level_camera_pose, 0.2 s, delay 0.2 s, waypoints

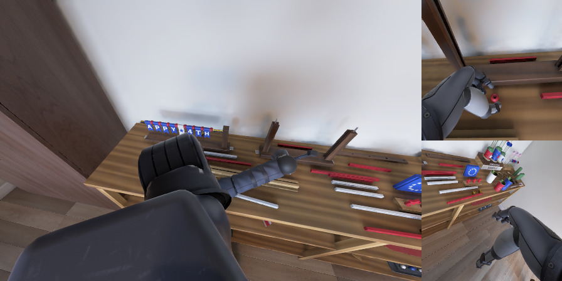R 502 311 -112, 0 100 0, 94 0 34, 96, tips 15 -12 123, 21 106 124, 4 106 125, -13 107 122, -28 104 102. L 392 598 419, 54 84 5, 9 1 -100, 22, tips 15 -21 124, 15 -73 126, 6 -43 74, -10 -40 66, -21 -39 60. Base. Head 70 46. Camera 1488, 0 72 70, 100 0 0
R625578222500600500594500534096t500500500i500500500m500500500r500500500l500500500 L598650355554584505509501400022t500500500i500500500m500500500r500500500l500500500 B500500500 E500500

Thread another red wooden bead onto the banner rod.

L598654356554584505509501400021t500499500i500501500 E499500
